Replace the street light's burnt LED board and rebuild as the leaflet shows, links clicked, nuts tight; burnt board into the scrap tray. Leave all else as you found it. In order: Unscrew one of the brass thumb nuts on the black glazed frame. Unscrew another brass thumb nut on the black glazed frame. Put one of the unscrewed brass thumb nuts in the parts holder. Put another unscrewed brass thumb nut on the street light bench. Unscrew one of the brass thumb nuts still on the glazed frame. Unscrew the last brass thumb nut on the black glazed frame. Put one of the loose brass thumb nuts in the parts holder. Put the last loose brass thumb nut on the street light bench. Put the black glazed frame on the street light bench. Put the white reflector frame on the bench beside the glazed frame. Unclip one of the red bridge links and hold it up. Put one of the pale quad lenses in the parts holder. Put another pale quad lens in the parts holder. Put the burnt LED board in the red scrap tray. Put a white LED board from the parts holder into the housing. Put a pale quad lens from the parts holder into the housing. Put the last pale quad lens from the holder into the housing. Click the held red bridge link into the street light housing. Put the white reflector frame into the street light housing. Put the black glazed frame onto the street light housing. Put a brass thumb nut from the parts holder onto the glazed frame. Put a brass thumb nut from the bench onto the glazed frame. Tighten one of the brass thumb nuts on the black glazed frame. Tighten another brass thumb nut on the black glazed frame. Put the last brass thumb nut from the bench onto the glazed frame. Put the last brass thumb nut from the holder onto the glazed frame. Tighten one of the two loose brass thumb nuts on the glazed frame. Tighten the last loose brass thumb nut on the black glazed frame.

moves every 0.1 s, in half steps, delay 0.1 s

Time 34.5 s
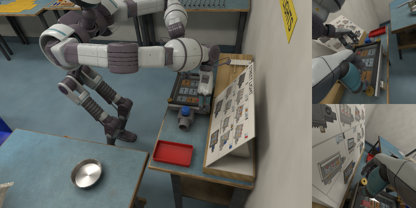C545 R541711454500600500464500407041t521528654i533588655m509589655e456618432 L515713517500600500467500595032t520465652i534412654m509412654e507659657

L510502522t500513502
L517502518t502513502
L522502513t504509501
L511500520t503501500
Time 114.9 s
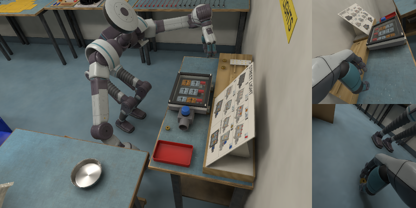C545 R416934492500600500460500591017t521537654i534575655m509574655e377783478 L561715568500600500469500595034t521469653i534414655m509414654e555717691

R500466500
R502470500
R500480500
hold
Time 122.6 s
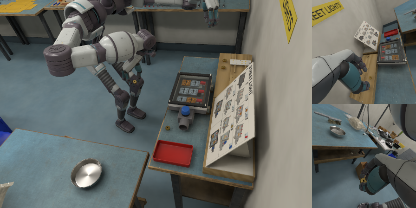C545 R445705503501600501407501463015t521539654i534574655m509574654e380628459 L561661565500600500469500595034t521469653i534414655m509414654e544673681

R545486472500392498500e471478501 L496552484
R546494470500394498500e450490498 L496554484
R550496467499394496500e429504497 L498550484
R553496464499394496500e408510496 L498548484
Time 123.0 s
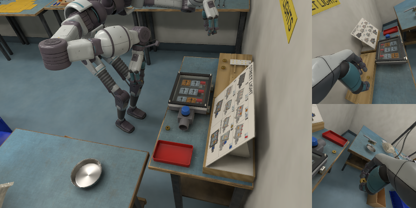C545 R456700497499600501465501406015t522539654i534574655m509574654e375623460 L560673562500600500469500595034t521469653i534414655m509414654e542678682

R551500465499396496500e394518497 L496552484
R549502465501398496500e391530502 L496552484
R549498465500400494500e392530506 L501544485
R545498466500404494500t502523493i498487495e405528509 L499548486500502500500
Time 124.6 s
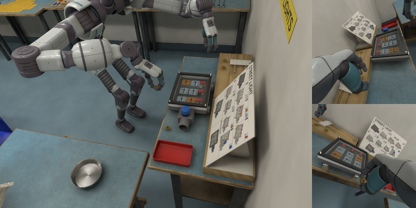C545 R476700482501600499589499455015t521539654i534573655m509574654e342630461 L559695555500600500470500595034t521469653i534414655m509414654e538689682

hold
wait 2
B501497501
B502493503
B503488504
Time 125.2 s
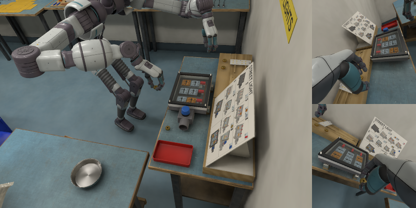C545 R476700482501600500589499455015t521539654i534573655m509574654e342630461 L559695555500600500470500595034t521469653i534414655m509414654e538689682

B504484505
B505480507
B506476509
B507473510
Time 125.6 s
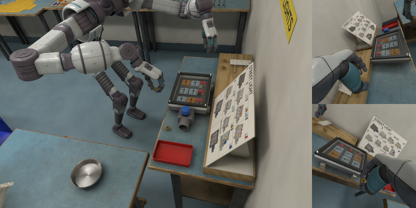C545 R477700478501600500590499456015t521539654i534573655m509574654e343630454 L558695551500600500468500595034t521469653i534414655m509414654e535689678

B507470510
B508468511
B509465512
B509463513
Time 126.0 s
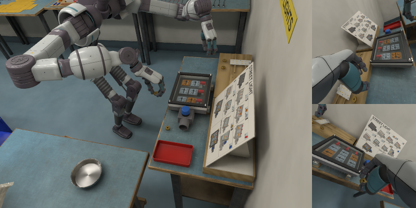C545 R477700470501600500591499458015t521539654i534573655m509574654e344630441 L557695546500600500466500594034t521469653i534414655m509414654e529689671

B510462513
B510462514
B510461514
B510460514
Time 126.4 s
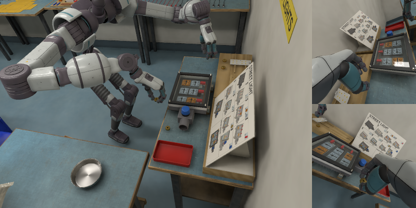C545 R478700457501600500593499462015t521539654i534573655m509574654e346630425 L554695536500600500462500592034t521469653i534414655m509414654e522689661

R500500500 B510461514
B510462513
B509463513
L500500502 B509465512
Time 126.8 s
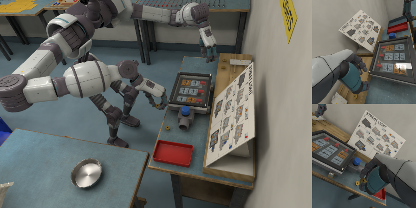C545 R479700446501600500594499466015t521539654i534573655m509574654e349630407 L552695528500600500458500591034t521469653i534414655m509414654e516689650

B509467512
B508470510
B507473510
B506476508
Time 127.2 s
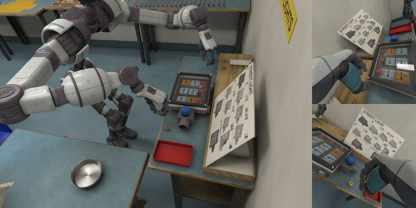C545 R481700436501600500595499469015t521539654i534573655m509574654e352630393 L551695520501600500455500589034t521469653i534414655m509414654e510689641

B505480507
B504484506
B503488505
B502491503
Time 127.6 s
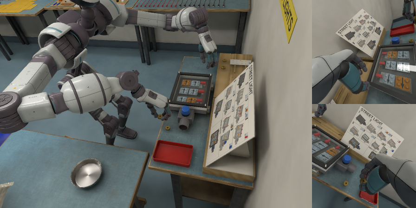C545 R482700428501600500596499472015t521539654i534573655m509574654e354630383 L550695514500600500453500588034t521469653i534414655m509414654e507689636

hold
hold
hold
hold
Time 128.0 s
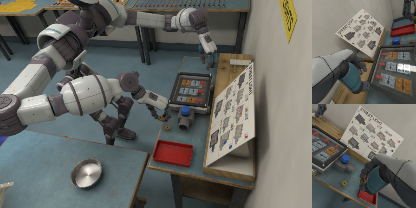C545 R482700426501600500596499472015t521539654i534573655m509574654e354630381 L550695513500600500452500588034t521469653i534414655m509414654e506689634

hold
hold
hold
hold
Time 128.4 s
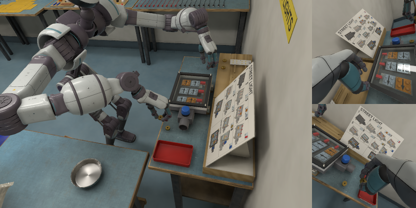C545 R482700427501600500596499472015t521539654i534573655m509574654e354630381 L550695513500600500452500588034t521469653i534414655m509414654e506689634

hold
R502526501
R505556503
R508588506
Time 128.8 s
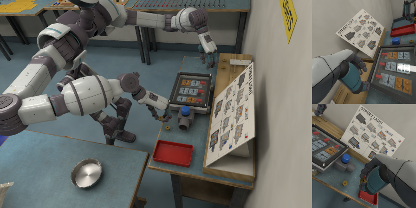C545 R483704427501600500596499472015t521539654i534573655m509574654e355630381 L550695513501600500452500588034t521469653i534414655m509414654e506689634

R508604508e534524498
R508606508e535524500
R508592506498500500500e533524498
R503568503e522522499
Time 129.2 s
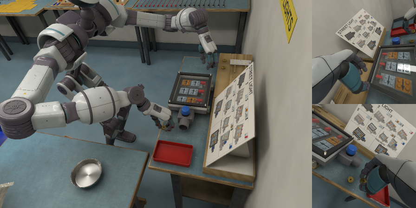C545 R485724428500600500596500472015t521539654i534573655m509574654e362635381 L550695513500600500452500588034t521469653i534414655m509414654e506689634

R500546502e516512500
R500532500
R500526500
R500514500
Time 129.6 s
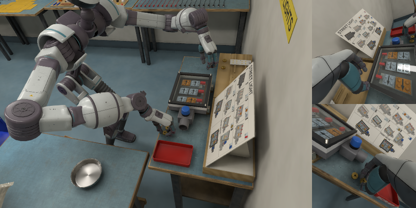C545 R485733429500600499596500472015t521539654i534573655m509574654e366638381 L550696513500600500452500588034t521469653i534414655m509414654e506689634

hold
Rt502520494i497489496m499492496
hold
R500502500
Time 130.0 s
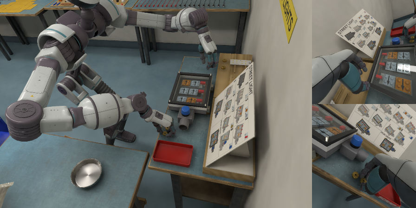C545 R485735429500600499596500472015t521539654i534573655m509574654e367639381 L550695513500600500452500588034t521469653i534414655m509414654e506689634

Rm500492497
hold
Rt502522494i498487496
Rt502522493m500491496
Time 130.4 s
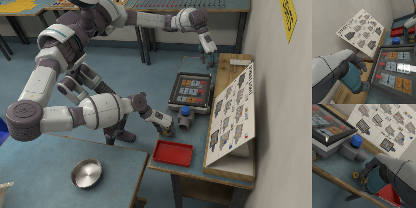C545 R485735429500600499596500472015t521539654i534574655m509574654e367639381 L550695513500600500452500588034t521469653i534414655m509414654e506689634

Rt502523493
Ri497487495
hold
Rt501512497i498493498m500495498
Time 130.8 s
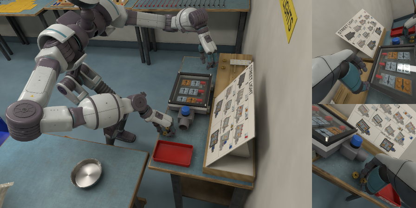C545 R485735429500600499596500472015t521539654i534573655m509574654e367639381 L550695513500600500452500588034t521469653i534414655m509414654e506689634

Rt501500500i501500500m500499500
Rt500499500i500501500m500501500
hold
Rt500500499i499501500m500501500
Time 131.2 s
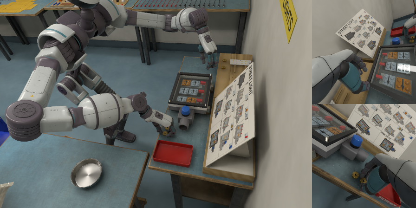C545 R485735429500600499596500472018t521537654i535575655m509575654e367639381 L550695513500600500452500588034t521469653i534414655m509414654e506689634

Rt500499500i500501500m500501500
Rt500496500i500505500m500505500
Rt500493500i500511500m500510500
Rt500491499i499513499m500512500
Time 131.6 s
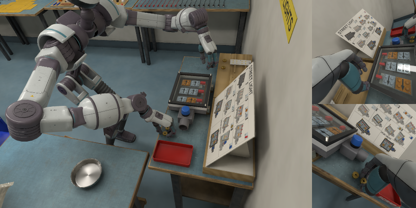C545 R485735429500600499596500472023t521535654i534577655m509578654e367639381 L550695513500600500452500588034t521469653i534414655m509414654e506689634

Ri499511499m500506500
Rt500497499i499507499m500501500
Rt500502500i499500500
R500486500i500496500
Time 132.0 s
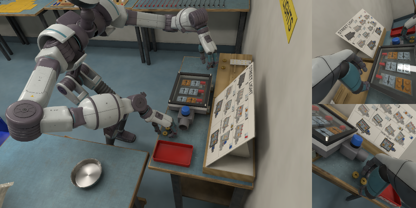C545 R485735429500600499596500472040t521528653i533590654m509586654e367639381 L550695513500600500452500588034t521469653i534414655m509414654e506689634

R500464500
R500440500
R500424500t500501500
R500414498e479472499
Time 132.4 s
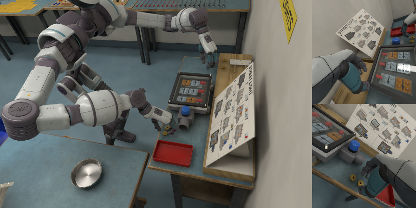C545 R485729429500600499596500472036t521530653i533586654m509586654e365637381 L550695513500600500452500588034t521469653i534414655m509414654e506689634

R502414500i500499501e482468502
R502424500e486470501
R500442500
R500460500500500500500
